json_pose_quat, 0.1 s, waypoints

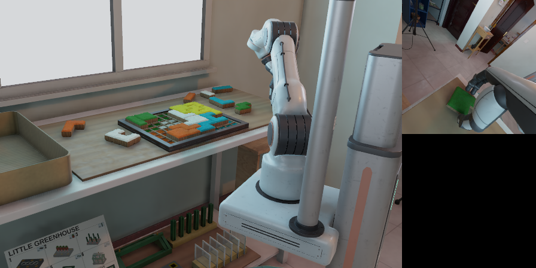R 295 -587 45, -1 0 -100, -100 0 1, 71, tips 21 20 177, 34 112 178, 9 113 178, -14 57 94, -31 55 85. Base. Camera -276 1069 570, 47 -80 -37, -85 -52 4
{"arm": {"position": [0.295, -0.587, 0.045], "rotation": [0.000, 0.706, -0.708, -0.003], "gripper": 0.071, "thumb": [0.021, 0.020, 0.177], "index": [0.034, 0.112, 0.178], "middle": [0.009, 0.113, 0.178], "ring": [-0.014, 0.057, 0.094], "little": [-0.031, 0.055, 0.085]}, "base": [0.000, 0.000, 0.000]}

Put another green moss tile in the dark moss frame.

{"arm": {"position": [0.294, -0.588, 0.041], "rotation": [-0.003, 0.708, -0.706, 0.000], "gripper": 0.066, "thumb": [0.021, 0.023, 0.177], "index": [0.034, 0.108, 0.178], "middle": [0.009, 0.109, 0.178], "little": [-0.030, 0.055, 0.085]}}
